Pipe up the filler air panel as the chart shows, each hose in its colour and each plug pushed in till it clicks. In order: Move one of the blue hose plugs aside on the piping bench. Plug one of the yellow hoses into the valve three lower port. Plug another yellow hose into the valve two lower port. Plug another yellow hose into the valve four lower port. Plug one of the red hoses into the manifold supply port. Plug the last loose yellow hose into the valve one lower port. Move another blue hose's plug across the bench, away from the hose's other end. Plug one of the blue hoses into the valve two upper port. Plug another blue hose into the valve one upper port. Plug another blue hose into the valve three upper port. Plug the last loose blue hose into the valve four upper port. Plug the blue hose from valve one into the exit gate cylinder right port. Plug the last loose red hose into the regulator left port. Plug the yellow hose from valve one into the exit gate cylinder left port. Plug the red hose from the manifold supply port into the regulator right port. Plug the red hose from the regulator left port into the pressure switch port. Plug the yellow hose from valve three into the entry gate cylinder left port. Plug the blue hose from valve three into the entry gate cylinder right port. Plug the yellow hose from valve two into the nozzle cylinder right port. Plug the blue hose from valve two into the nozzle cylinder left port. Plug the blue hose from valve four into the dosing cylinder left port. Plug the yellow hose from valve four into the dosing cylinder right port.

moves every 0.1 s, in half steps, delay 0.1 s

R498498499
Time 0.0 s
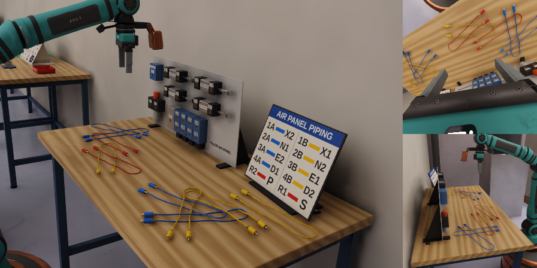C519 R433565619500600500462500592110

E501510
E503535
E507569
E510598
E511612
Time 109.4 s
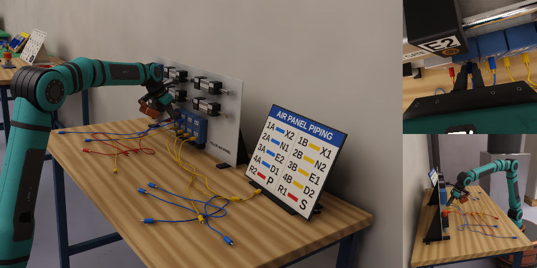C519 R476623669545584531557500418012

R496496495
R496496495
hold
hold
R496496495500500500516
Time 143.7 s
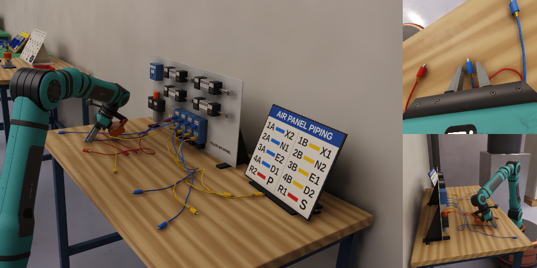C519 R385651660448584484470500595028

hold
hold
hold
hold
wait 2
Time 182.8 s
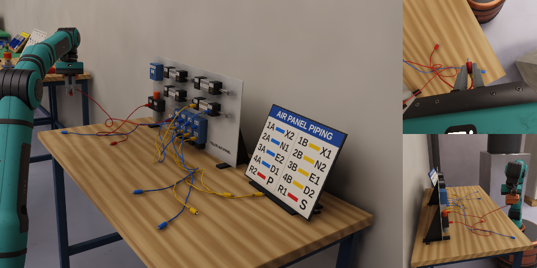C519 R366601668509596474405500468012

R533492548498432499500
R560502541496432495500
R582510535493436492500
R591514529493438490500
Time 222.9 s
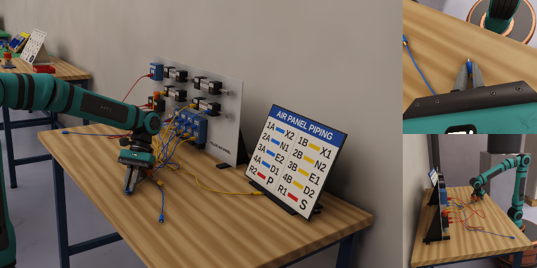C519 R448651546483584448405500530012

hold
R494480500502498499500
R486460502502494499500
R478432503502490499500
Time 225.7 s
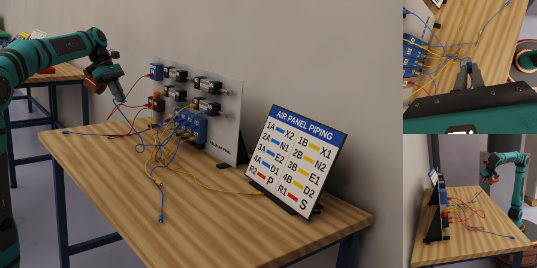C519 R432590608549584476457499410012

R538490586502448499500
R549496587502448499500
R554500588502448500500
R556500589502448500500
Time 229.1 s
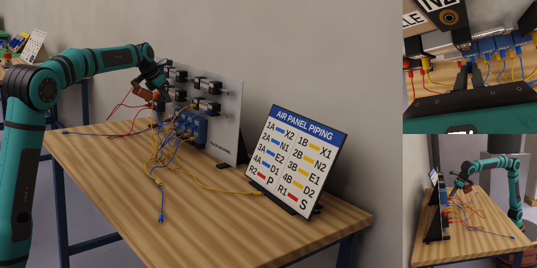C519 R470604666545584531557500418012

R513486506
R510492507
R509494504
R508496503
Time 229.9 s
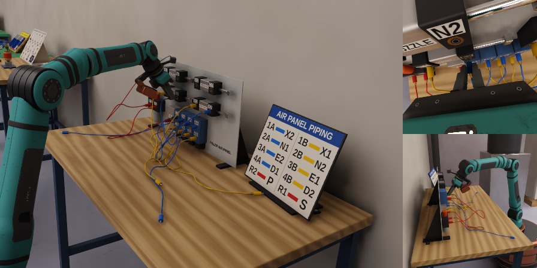C519 R474601669546583532557500418012

R513498506
R512500508
R513500509502498497500
R513500509
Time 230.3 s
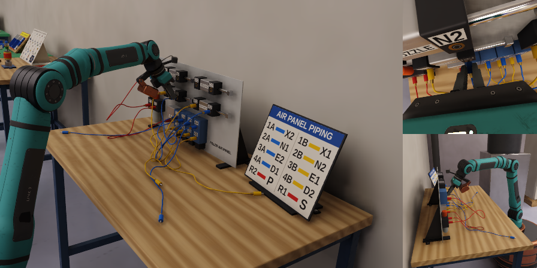C519 R475601670545583531557500418012

hold
R503498500
R495496497
hold
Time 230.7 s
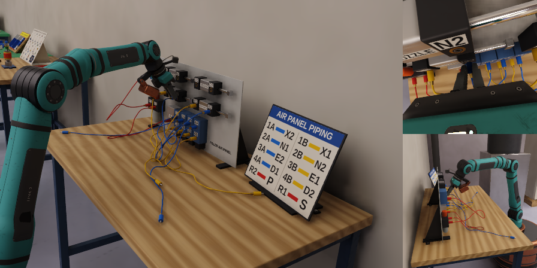C519 R475601670546583532557500418012

R496496495
R496496495500500500500
hold
hold
R498496496500500500515
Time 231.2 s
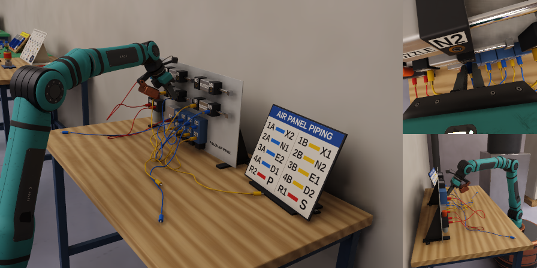C519 R475601670547582532557500418012

hold
hold
hold
R498496496
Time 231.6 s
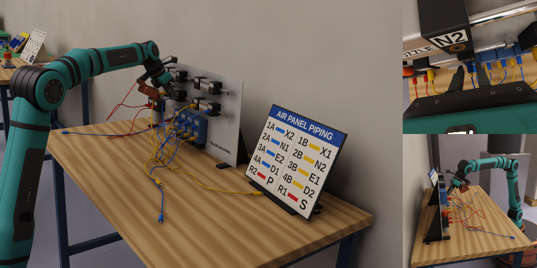C519 R475601670547582532557500418027

R488482489
R473466479
R455450466
R443448455500502500500
R447460443500510500500
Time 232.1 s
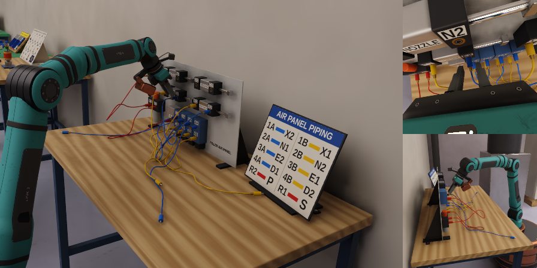C519 R471597667547582532557500418027

R458480434500518500500
R478504421499530502500
R492522410499540502500
R502534398499550502500
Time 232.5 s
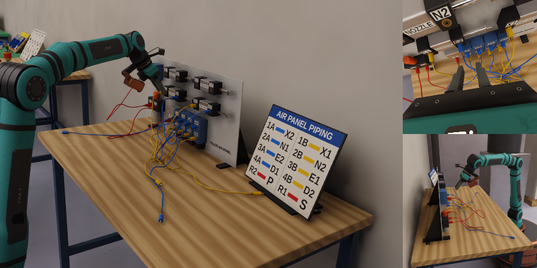C519 R463592656550582528549500413027

R502540391500556500500
R504542386500558500500
R503542383499558502500
R504542383500558502500
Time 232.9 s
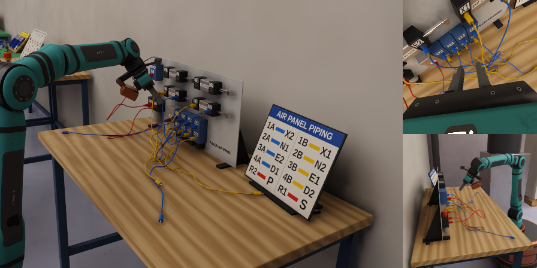C519 R464599639555583512521500402027

R503540382500560502500
R505542384498560502500
R503542383498560502500
R504542383498558500500
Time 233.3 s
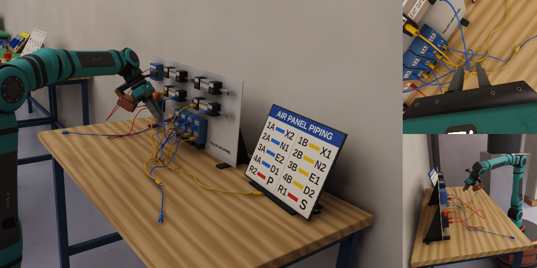C519 R465608615554583490480501402027

R503542382500560500500
R504542384500560500500
R503542385499560503500
R504540390499556503500
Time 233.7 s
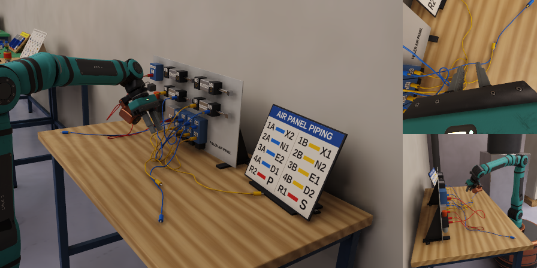C519 R466616594547583470445501416027

R503542395501552502500
R502554412500544500500
R501564432499534501500
R500564460499520502500
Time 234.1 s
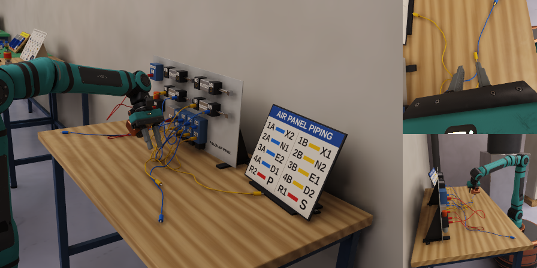C519 R466625575534584457421501439027

R500552478500510500500
R498530492500504500500
hold
R498502499
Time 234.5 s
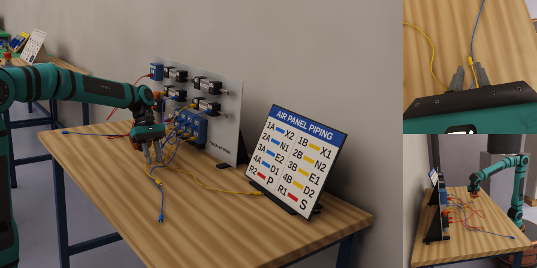C519 R467635570529584454415500447027

hold
hold
R510504487500498500496
R525514475500494500500
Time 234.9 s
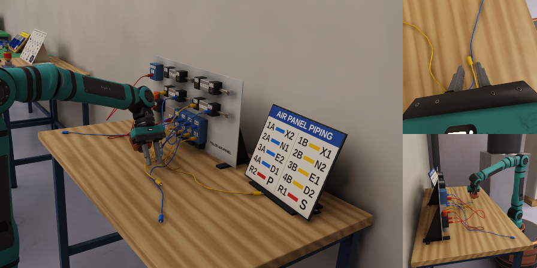C519 R466636570529584453415500447027

R540526459500490500500
R548532450502488501500
R546536452501488498500
R540538460501490498500
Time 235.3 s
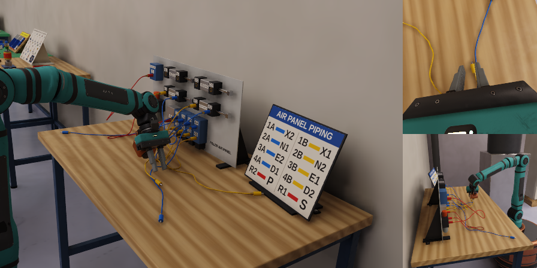C519 R473640564531584455418500443023

R523540475
R510540487
R490528493
R479516491
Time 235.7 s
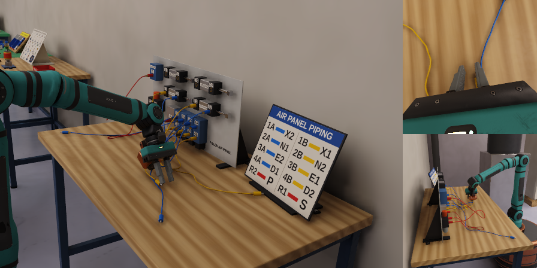C519 R478648559533584457420500440023

R473502499
R472500511
R475500523
R475500529
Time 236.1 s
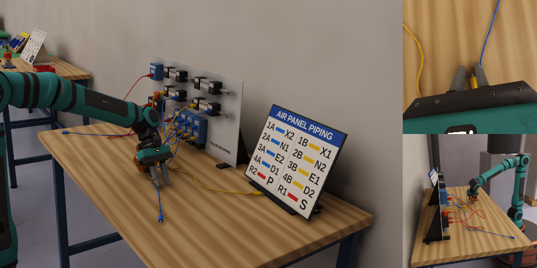C519 R474650559533584457420500439023

R478500529
R479500527
R485500516
hold
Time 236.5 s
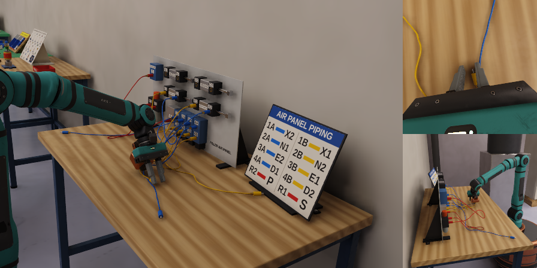C519 R470650564533584456420500439023

R497500500
hold
hold
R496500499510500507500
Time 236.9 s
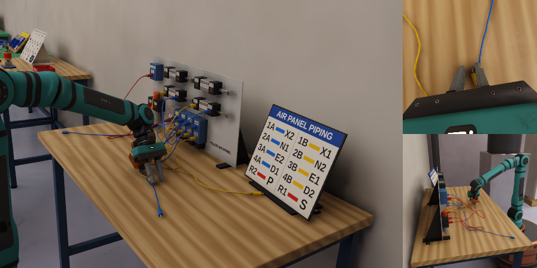C519 R470650565533584456420500439023

R492500497519500515500
R492500494525500519500
R489500494525500519500
R486500505517496513500
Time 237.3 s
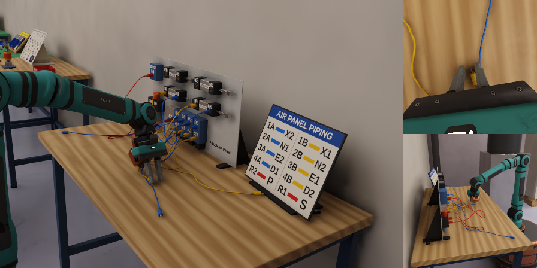C519 R469651565526590466421500439023

R479498514510492507500
R477498520504490501500
R477498520503490500500
R484498513
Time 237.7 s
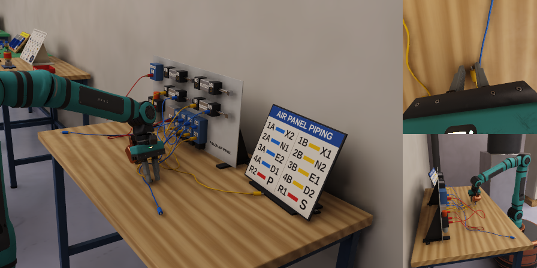C519 R465651567523593473424500436023

R492498506
hold
hold
R498498499500500500500
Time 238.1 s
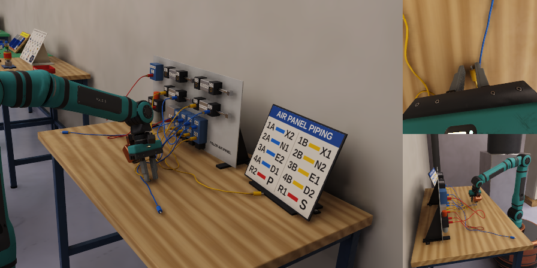C519 R464651569524593473425500434023

hold
R490500505500498500500
R481500510
R474500514500496500500
R474500514500496500500
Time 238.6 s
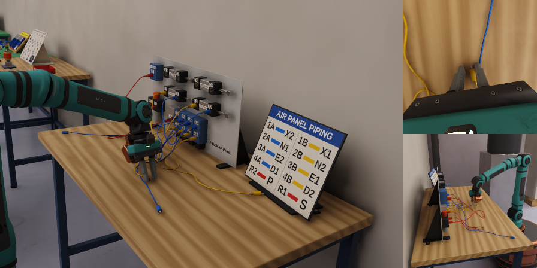C519 R463651570524593473425500433023

R483500509
hold
R497500500
R499500499500500500476
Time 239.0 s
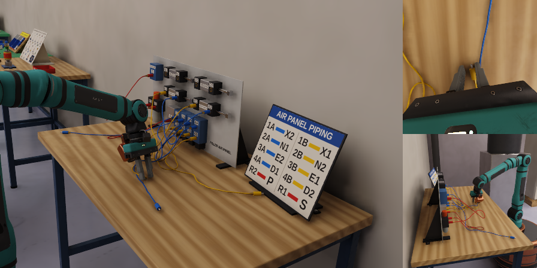C519 R459651572525593474427500432023

hold
hold
R499500499
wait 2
R500480489
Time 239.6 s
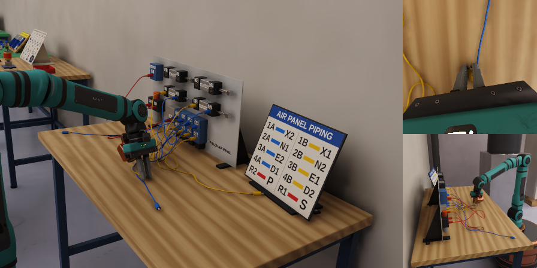C519 R459651572525593473427500432013

R499458480
R499430469
R499412466
R493400472500494500500
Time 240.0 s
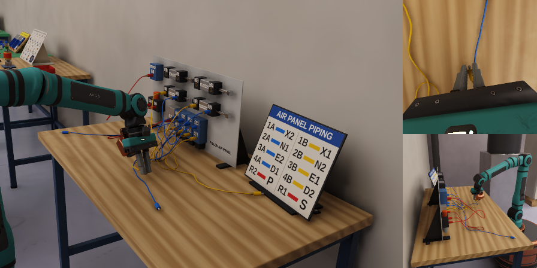C519 R459645569525593474427500432013

R485398486500488500500
R476402508500482500500
R469408525500478500500
R462416538500474500500
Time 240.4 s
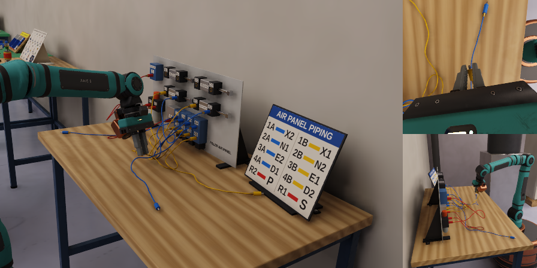C519 R457626566526593476431500427013

R459420544500472500500
R458422546500470500500
R461422548500470500500
R460422548500472500500
